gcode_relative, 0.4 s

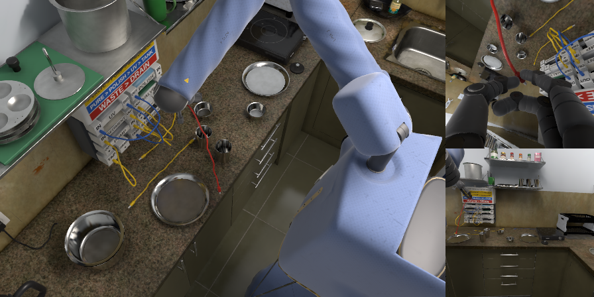R 693 -102 479, 24 -54 -81, 81 57 -14, 0, tips 0 -11 169, 15 9 175, -15 -25 119. Base. Camera 106 568 1502, 30 -47 -83, -84 -54 0

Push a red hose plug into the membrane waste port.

G91 G1 X-14.3 Y14.4 Z11.6 A-1.8 B2.1 C2.2 S0.0
